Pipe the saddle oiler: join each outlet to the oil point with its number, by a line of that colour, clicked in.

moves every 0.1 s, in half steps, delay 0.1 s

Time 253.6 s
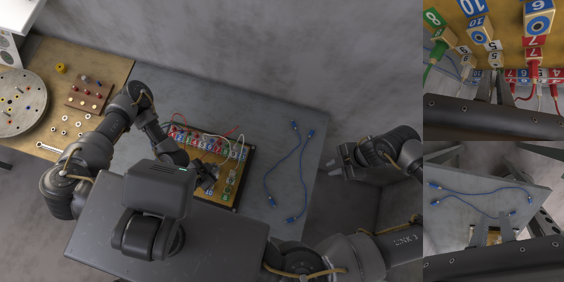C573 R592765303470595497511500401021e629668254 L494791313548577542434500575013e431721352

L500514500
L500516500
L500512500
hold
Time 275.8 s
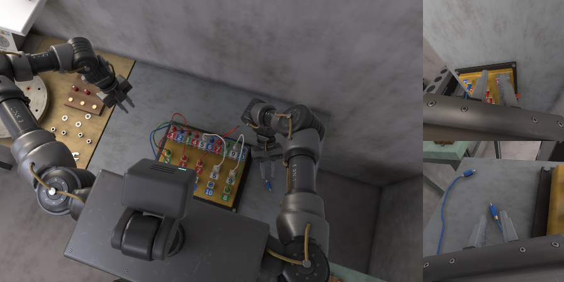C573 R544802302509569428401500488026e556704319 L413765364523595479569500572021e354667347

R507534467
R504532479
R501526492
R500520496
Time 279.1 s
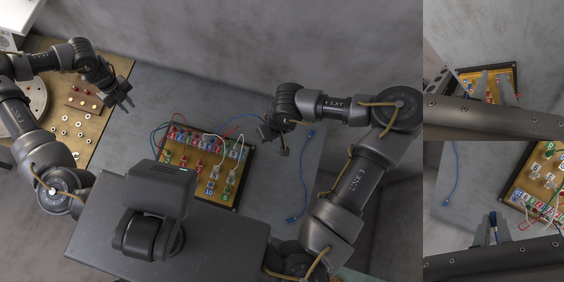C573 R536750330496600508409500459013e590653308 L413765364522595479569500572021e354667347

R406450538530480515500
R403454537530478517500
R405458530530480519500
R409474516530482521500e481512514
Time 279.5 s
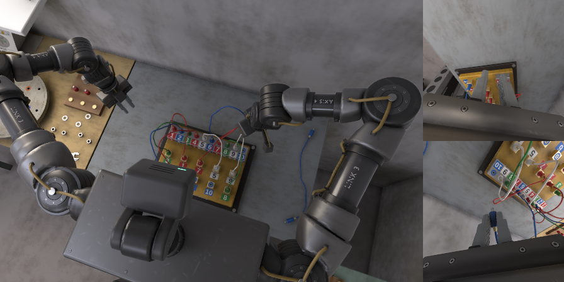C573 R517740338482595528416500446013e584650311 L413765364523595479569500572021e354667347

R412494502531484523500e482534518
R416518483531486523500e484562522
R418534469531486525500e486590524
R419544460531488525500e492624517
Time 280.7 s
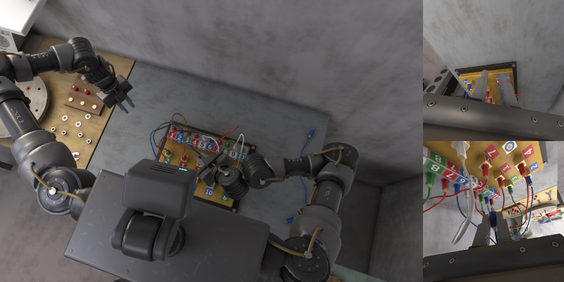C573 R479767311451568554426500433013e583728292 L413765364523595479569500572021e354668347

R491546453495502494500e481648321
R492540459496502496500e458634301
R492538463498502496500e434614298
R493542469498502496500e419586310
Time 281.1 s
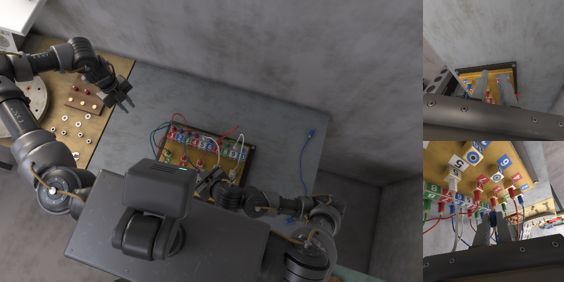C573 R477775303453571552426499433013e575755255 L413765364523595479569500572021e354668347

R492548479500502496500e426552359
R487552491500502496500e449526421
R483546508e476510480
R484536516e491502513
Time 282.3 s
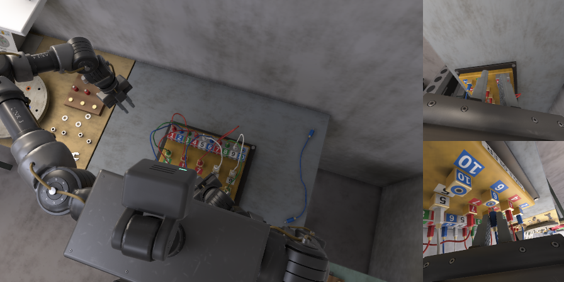C573 R472790302455573551425500434013e565762239 L413765364523595479569500572021e354668347

R502512500
R500512498
R500514500
R500516500
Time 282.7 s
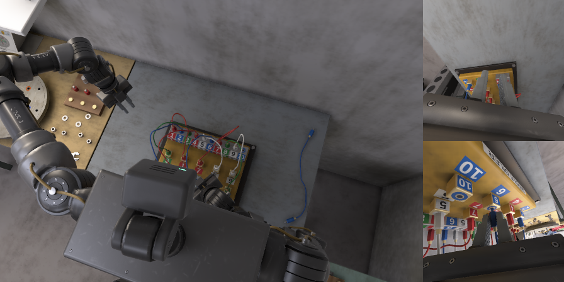C573 R472792302455573552425500434013e565762239 L413765364523595479569500572021e354668347

hold
hold
R500508498
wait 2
R500512500
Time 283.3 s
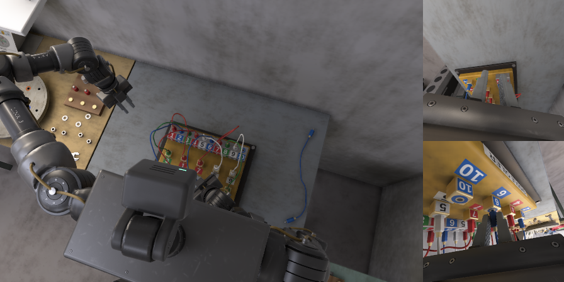C573 R472792302454572552425500434013e565762238 L413765364523595479569500572021e354668347

R500516500
R500520500
R500524500
hold
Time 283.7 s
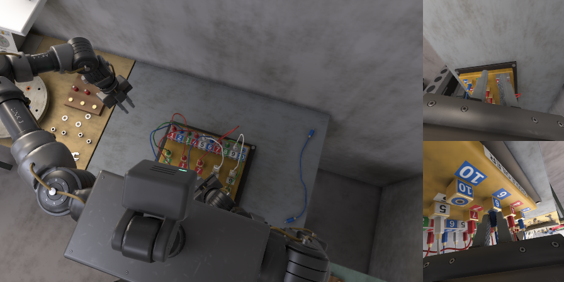C573 R472794302454572552425500434013e566762238 L413765364522595479569500572021e354668347

hold
hold
R500508500
R500498500
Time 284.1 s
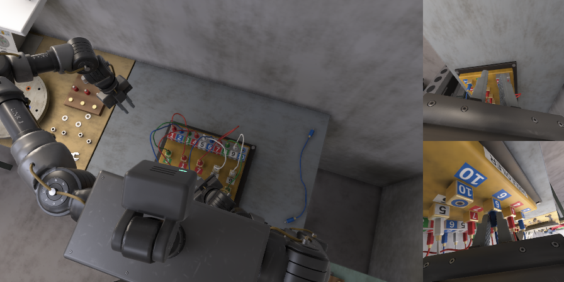C573 R472794302454572553425500434013e566762238 L413765364523595479569500572021e354668347

R500496500
hold
hold
hold
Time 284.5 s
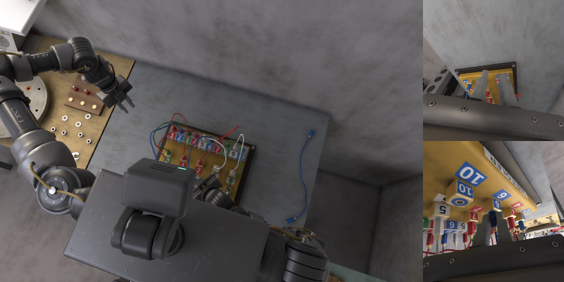C573 R472794302455573551425500434013e565762238 L413765364523595479569500572021e354668347

hold
R500498500500500500510
R500500500500500500508
hold
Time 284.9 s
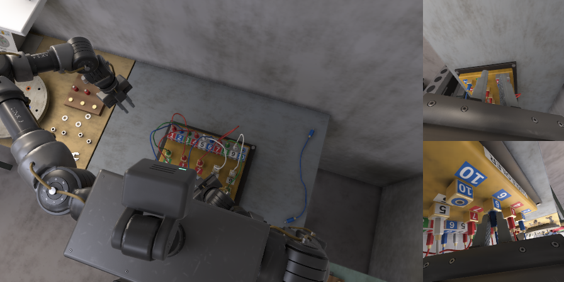C573 R472793302455573551425500434020e565762239 L413765364523595479569500572021e354668347

hold
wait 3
R504494496
R507486491
R514474484
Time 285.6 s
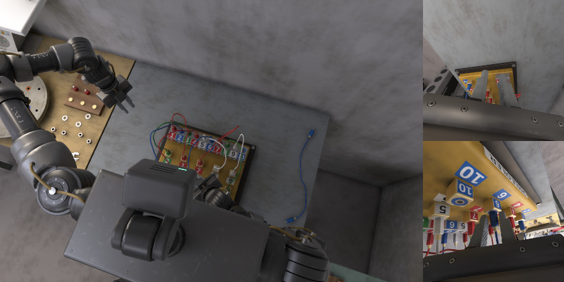C573 R473793302455573551425500434021e565762238 L413765364523595479569500572021e354668347

R520464478
R525456471
R529456467
R538460458
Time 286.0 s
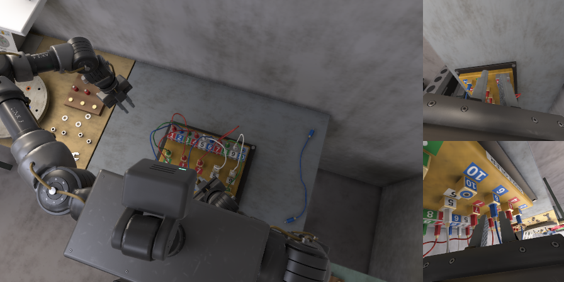C573 R477785297455573551425500434021e567762231 L413765364523595479569500572021e354668347

R547468449e498492410
R556486444500496498500e557474450
R564502443498490496500
R573520448495482494500e664422569
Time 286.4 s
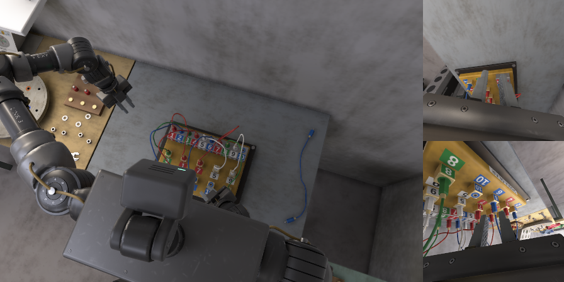C573 R487780286454574550426500432021e577757222 L413765363523595479569500572021e354668347

R577534451493478493500e670396606
R583546449491472491500e651380608
R583550447489470489500e615384580
R581550451489470487500
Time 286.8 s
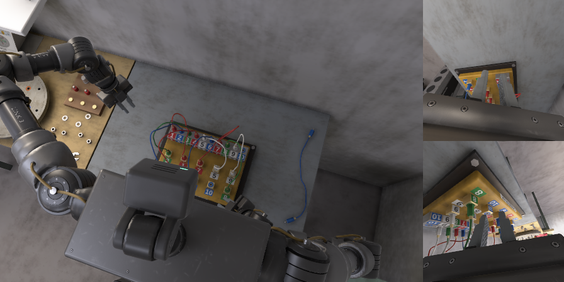C573 R503787276451578539439501421021e607735239 L414765364522595479569500572021e354668347

R578544459488468485500
R572532480488468483500
R569520505488468481500
R561506528490468479500
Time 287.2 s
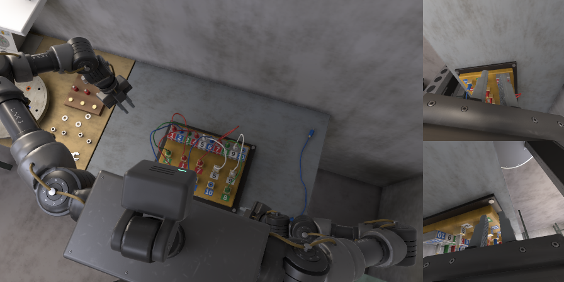C573 R518794270453585523457501410021e617719250 L413765363522595479569500572021e354668347

R557498542489468477500
R553494547491468475500e484428630
R554492549493468473500
R554492549495470472500
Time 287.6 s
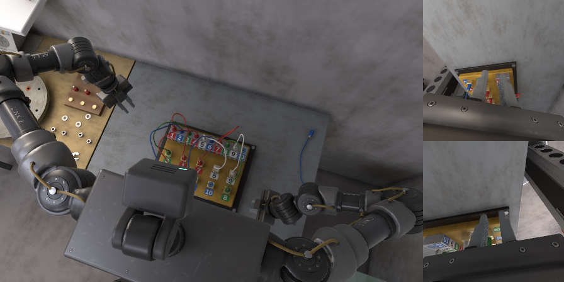C573 R529794278464593509478501402021e615705273 L413765364522595479569500572021e354668347

R556490550495470474500
R556490550497468474500
R554490551499468474500
R552490551499470474500
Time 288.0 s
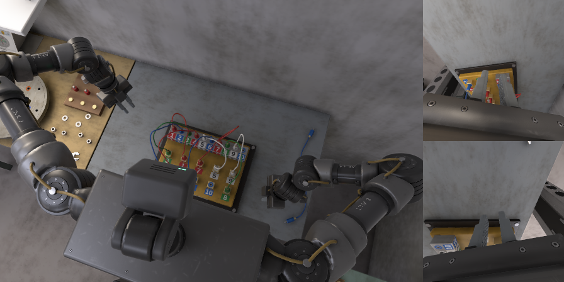C573 R541792288480598501500501400021e610694288 L413765364522595479569500572021e354668347

R550490549501470474500
R550490549503470474500
R552490549505470475500
R552490549505468475500e484486522
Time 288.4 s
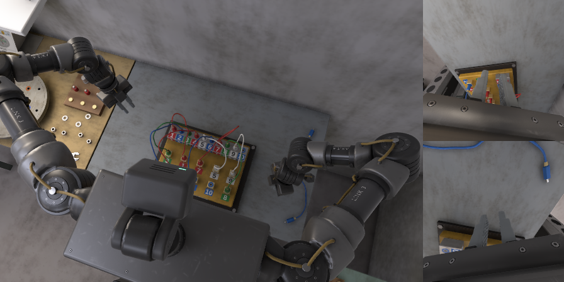C573 R552789299500600500524500403021e605687296 L413765364523595479569500572021e354668347

R551490547508470477500
R550492549509472475500
R548496553511474475500
R546502555513476472500
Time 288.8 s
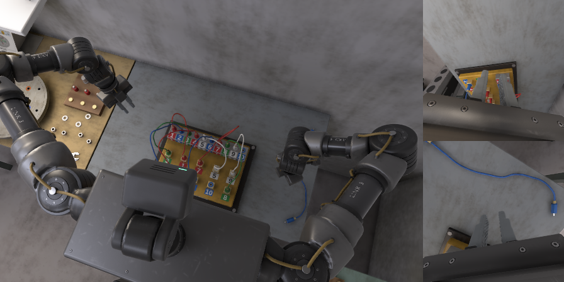C573 R563788310516598508544500410021e602685300 L413765364522595479569500572021e354668347

R547504561515478472500
R545508564517480472500
R545510564519480472500
R545510562521480472500e474512519
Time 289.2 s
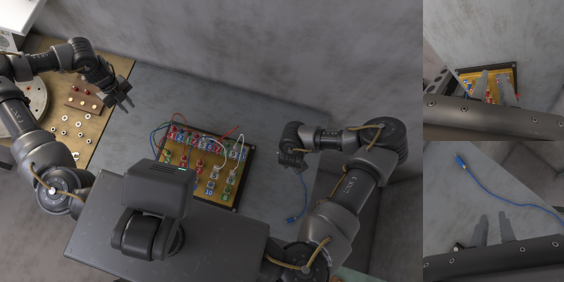C573 R572789323533592522557500418021e597687304 L413765364523595479569500572021e354668347

R545510562521480472500
R543510562523480473500e492532497
R543510562523480475500e514544476
R542514558522482478500e526548463
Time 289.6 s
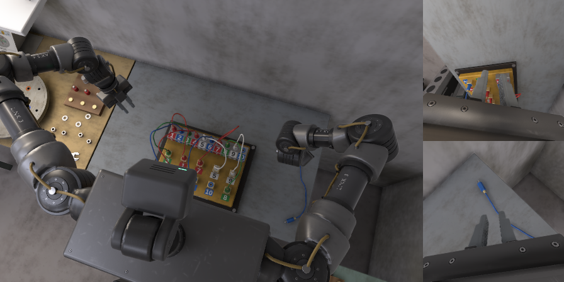C573 R580791334544581539567500426021e596692304 L413765364523595479569500572021e354668347

R538518550520484482500e528540461
R530526537517488486500e523530469
R521530524511492491500e512522481
R509526513e503516490
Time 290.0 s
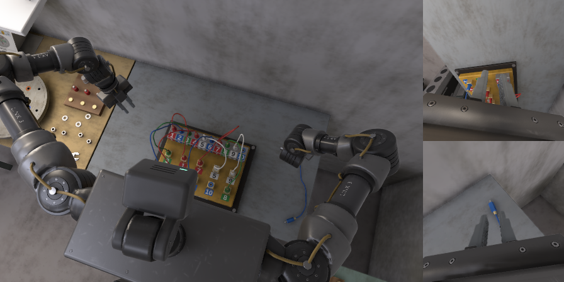C573 R587795344548570553574500433021e599699298 L414765364522595479569500572021e354668347

R503520506504498500500e501514492
R498512500
hold
hold
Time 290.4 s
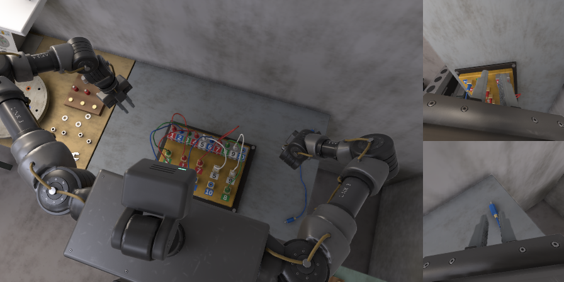C573 R588799345549568555575500434021e600701297 L413765364523595479569500572021e354668347

hold
R500500500
R504504504500500500505
R511510513e501506494
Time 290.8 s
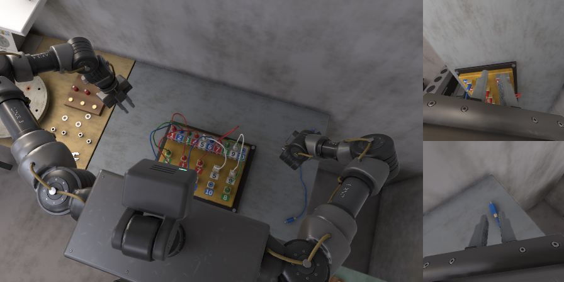C573 R588800345548568555575500434021e599701297 L413765364523595479569500572021e354668347

R516518522e505512489
R523528530500498500500e505516487
R526534531e501522488
R518534522e498528486
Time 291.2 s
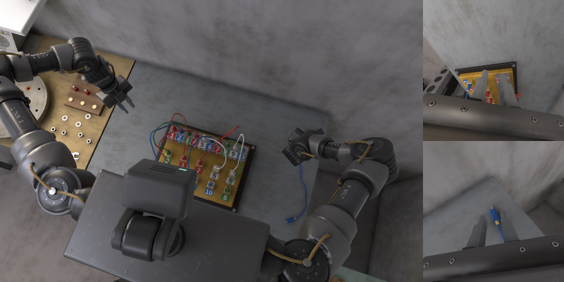C573 R592805351548568555575500434026e600704295 L413765364523595479569500572021e354668347

R509530511e499526488
R502522504e499520490
R500514502e499514492
hold
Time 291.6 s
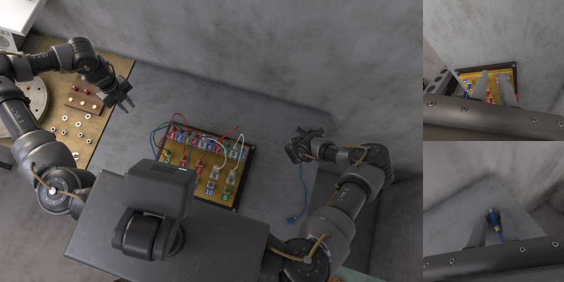C573 R594810352548568555575500434026e599709293 L413765364523595479569500572021e354668347

hold
hold
R500504500500500500474
hold
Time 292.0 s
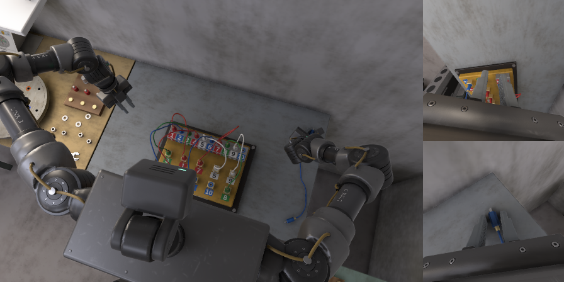C573 R594809352548568555575500434024e599709293 L413765364523595479569500572021e354668347

hold
hold
hold
hold
R500496500
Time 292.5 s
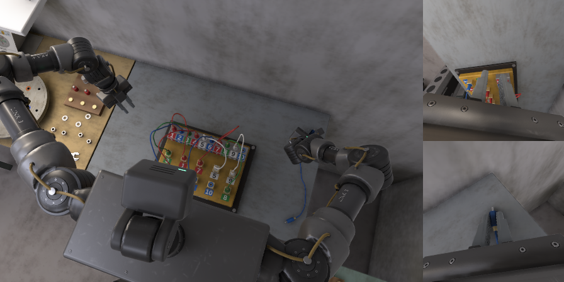C573 R594809352548568556575500434013e599709293 L413765364523595479569500572021e354668347

R500484500
R498466502496500502500
R490454503494500505500
R478452504489502509500
